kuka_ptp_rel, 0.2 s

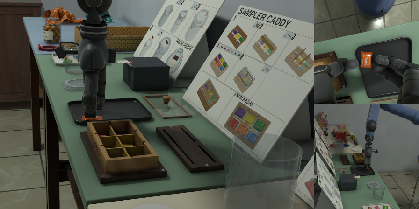R joints 106 24 -113 121 -69 5 92, 608 -32 25, -1 0 -100, -6 100 0, 38, tips 0 -31 159, 15 29 160, -15 30 161. Torso joints 600. Camera 735 -1021 390, 2 95 -32, 100 0 6

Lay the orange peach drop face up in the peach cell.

PTP_REL {A1 -0.09, A2 -0.12, A3 0.00, A4 -0.08, A5 0.00, A6 -0.07, A7 0.04}
GRIP(38.2)
